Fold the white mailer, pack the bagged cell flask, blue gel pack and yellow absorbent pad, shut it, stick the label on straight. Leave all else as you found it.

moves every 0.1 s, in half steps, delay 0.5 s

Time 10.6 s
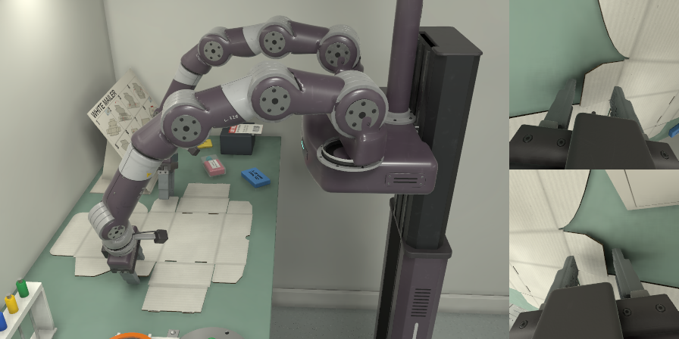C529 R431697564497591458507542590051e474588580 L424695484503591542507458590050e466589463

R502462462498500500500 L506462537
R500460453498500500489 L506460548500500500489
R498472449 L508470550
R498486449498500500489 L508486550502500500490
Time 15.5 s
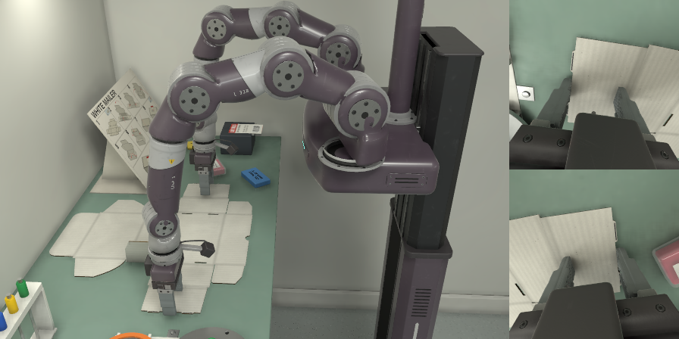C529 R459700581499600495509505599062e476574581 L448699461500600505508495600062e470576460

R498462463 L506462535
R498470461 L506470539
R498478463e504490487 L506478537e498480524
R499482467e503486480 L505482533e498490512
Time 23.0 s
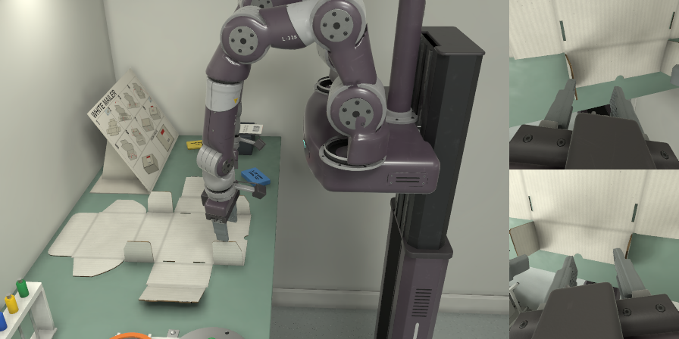C529 R476678535498596472480527594063e500556556 L478678498505597525538475589060e494556479

R461526455503440517507 L500496474490564511510
R461530451503440517500 L500498474490564511500
R462532449503440517507 L498500475490562511507
R462532447503440517500 L502512476490556509500
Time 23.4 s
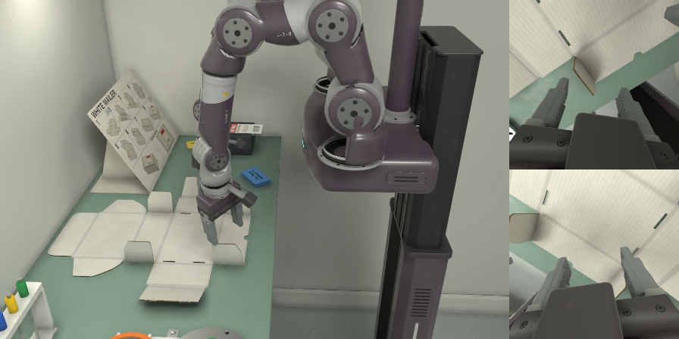C529 R466678530499597474438519576080e495557552 L478676493507599515576485563078e493552480

R466530450503444517500 L501522480493548507500
R479518468502464511500 L502518488497530506500
Le468502507
R500498500 Le472498508
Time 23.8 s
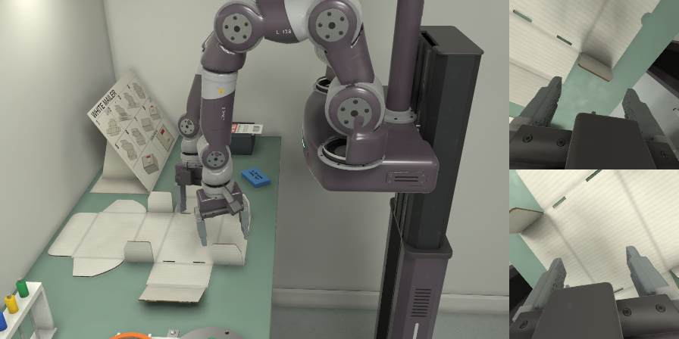C529 R457684520499597476409509540094e491565545 L477675487504600505598495521094e493551480

R504498503 Le470496507
Le470498507
Le470498507
Le470498507
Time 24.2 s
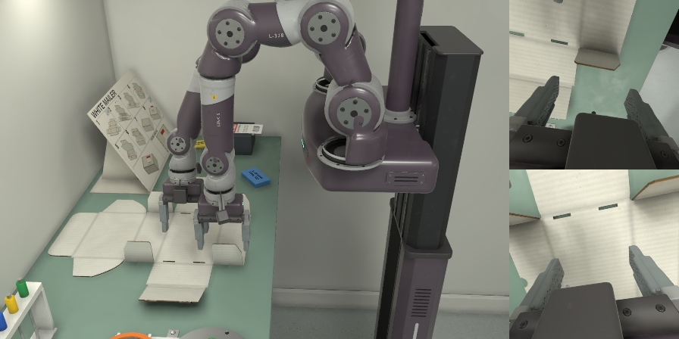C529 R451689512499598478400501507094e488574539 L477679483500600501600500492094e490553480

R502498502 Le472498508
Le472498508
Le472498508
Le472498508
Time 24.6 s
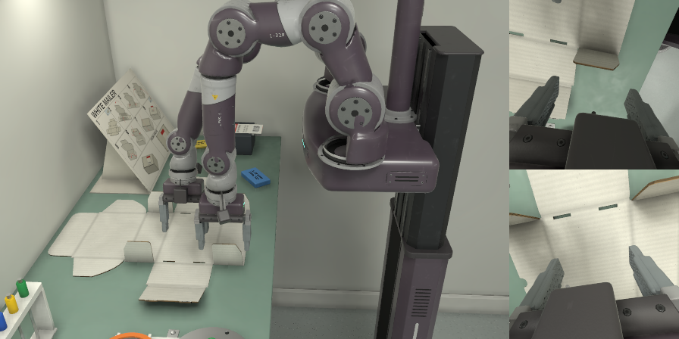C529 R452689512498597478400500508094e488574539 L477679483500600500600500492094e490553480

Le472498508
hold
hold
R498524498
R495548495 L501502504
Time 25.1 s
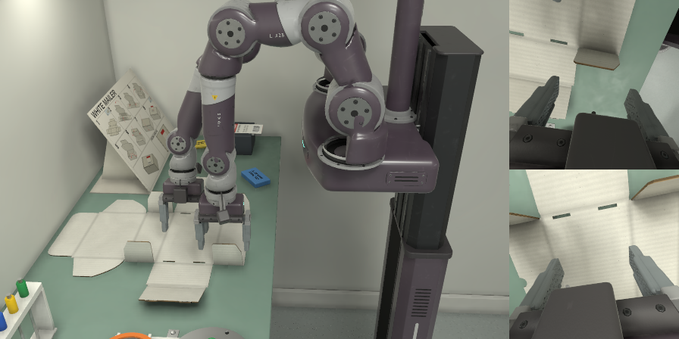C529 R451689512498597478400500508094e488574539 L477679483500600500600500492094e490553480

R499548496 L501516516
R500530498 L501530529
R502520500 L502536535
R502518502 L502536535
R502516500 L500540526
R502518500 L496542513
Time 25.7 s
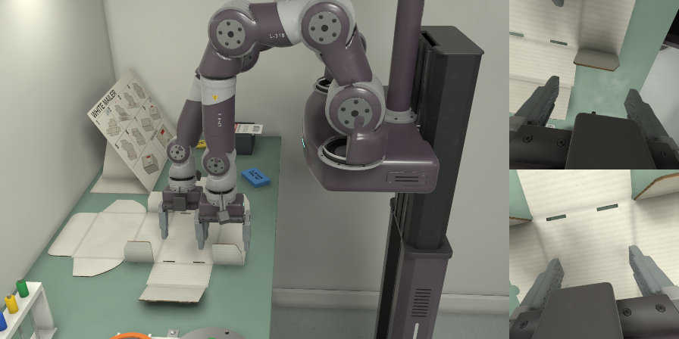C529 R451696511499597478400501508094e487579539 L477679484500600500600500492094e490553480

R502520500 L487530506
L477510502500500500500
L477494502
L484484501
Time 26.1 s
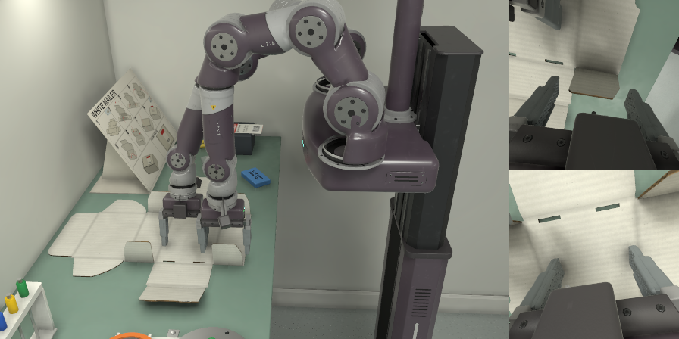C529 R451700511498597478400500508093e487584538 L477687490500600500600500492094e487560487

L479476503
R504520501 L475474502
L469472503
L461470504
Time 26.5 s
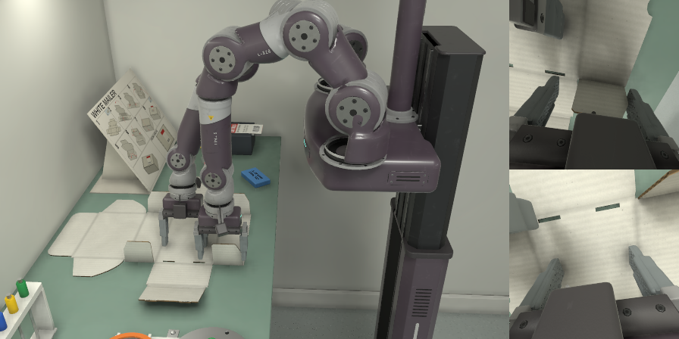C529 R451700511498597478400500508093e486585538 L475693492500600500600500492094e485567488

L455470505
L448474506
L444480505
L442488505
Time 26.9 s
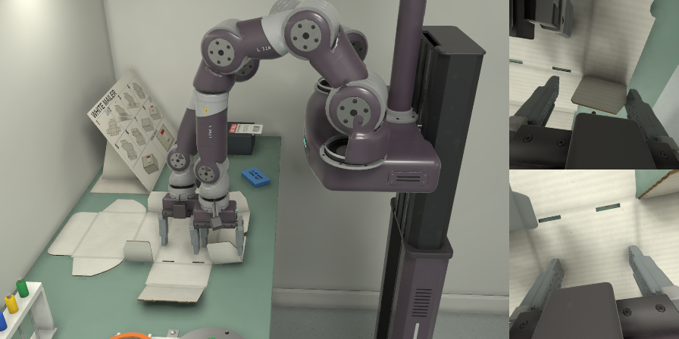C529 R450700511498597478400500509093e486585538 L473689492501600500600499492094e484563488

L442494505
L446504505501502506486
L457510503
L467516501501500506487
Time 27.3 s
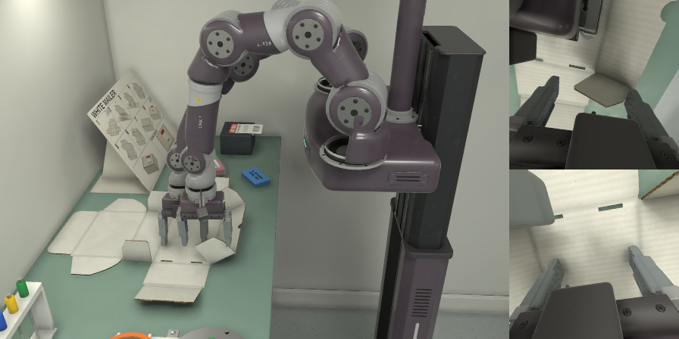C529 R450700511498597478400500509093e486585538 L465682493502600500600498492094e484559487

L482516499
L490514500
L496512499
L500510498499500504500
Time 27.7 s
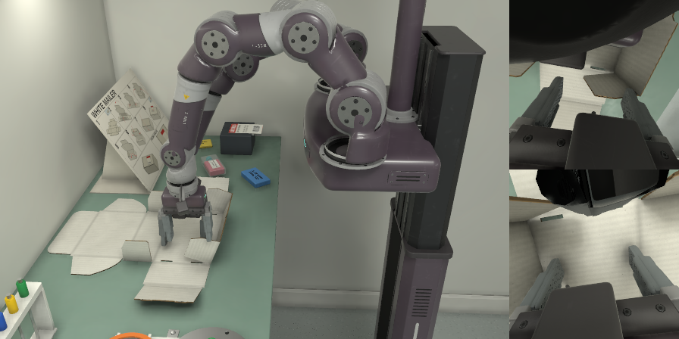C529 R450700511498597478400500509093e486585538 L455680494502600500600498492080e482559486

hold
L502510498
R508514501500500500492
R509480510 L504510499
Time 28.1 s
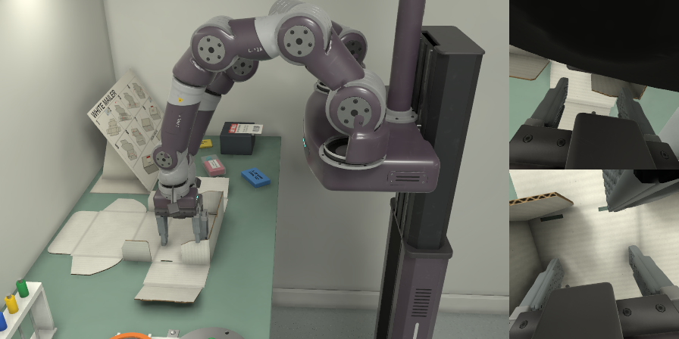C529 R450700511498597478400500509093e486585538 L451681494502600500600498492070e480561486

R511442518498502500487
R507410521496502501500
R515406523498502502490 L511508498
R531416519498502500500
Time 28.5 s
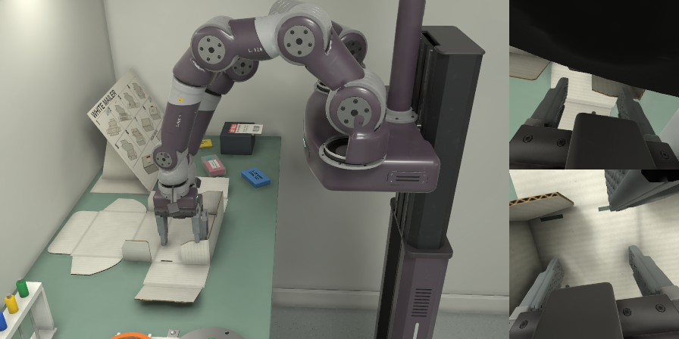C529 R450700511498597478400500509093e486585538 L451681494501600500600499492070e480562486

R549432512496502499491
R571460501496500499500
R584488493496498499491
R567528485496500499500
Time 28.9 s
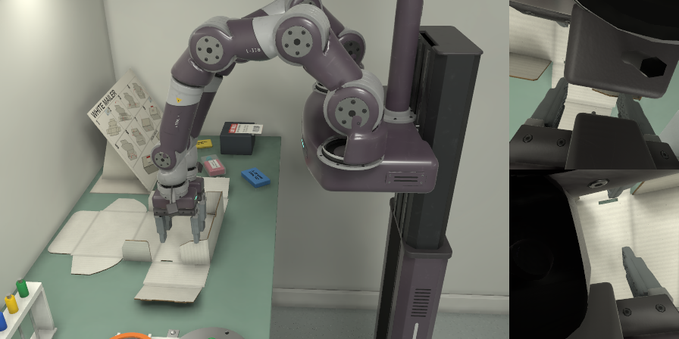C529 R451689514498597477400500510076e488574541 L450681494501600500600499492070e480561486

R538562476496500497492
R513584472
R498584473
R497552483
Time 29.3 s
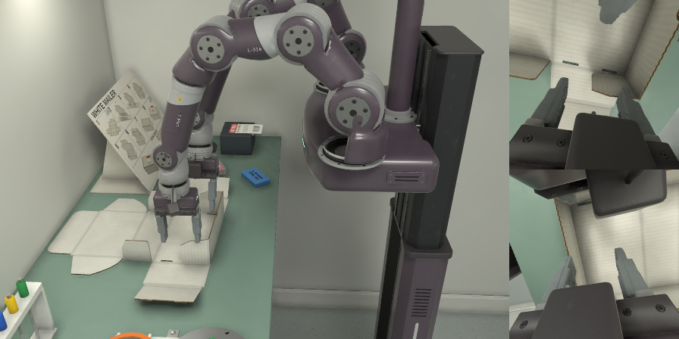C529 R463675517496597474401499511048e496559544 L451681494501600500600499492070e480561486

R499516494500500502500
hold
R502498498500500502460
hold
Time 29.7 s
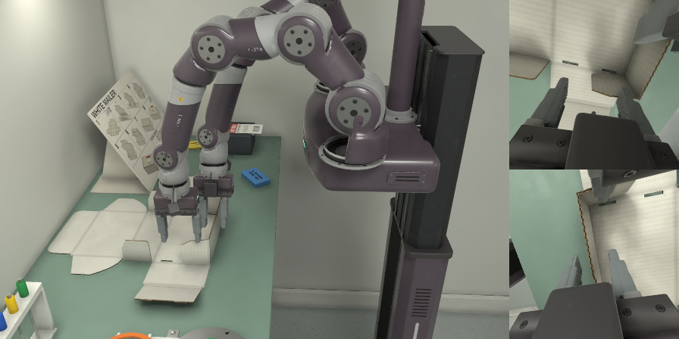C529 R470689512498596473401501511040e499568541 L451681494501600500600499492070e480561486

R500500500
hold
hold
hold
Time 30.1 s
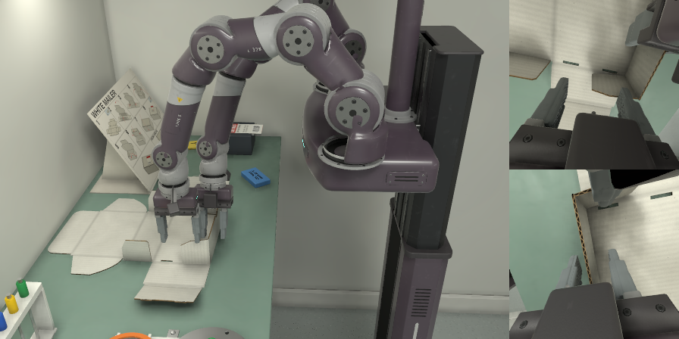C529 R469693511497596473401500511040e499574539 L451681494501600500600499492070e480561486

hold
R500504500
R500508500 L502506498500500502506
R500510500 L482488501
L455470505500502502512
L421472509
L403492511500502500509
L394504513500502500500
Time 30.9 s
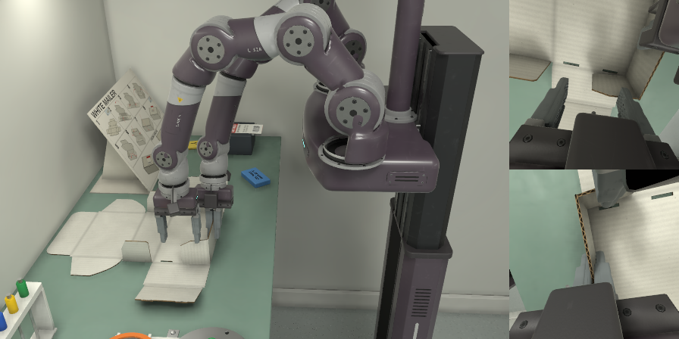C529 R469693510497596472401500510007e499575539 L451681494501600500600499492070e480561486

L401504512
L438502508500502502500
hold
hold
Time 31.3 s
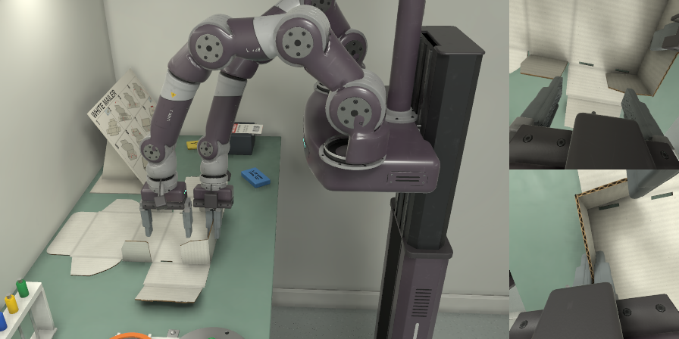C529 R469693510497596472401499510007e499575539 L442677495500600500600500491085e478561486

L502498500
hold
hold
L498500500
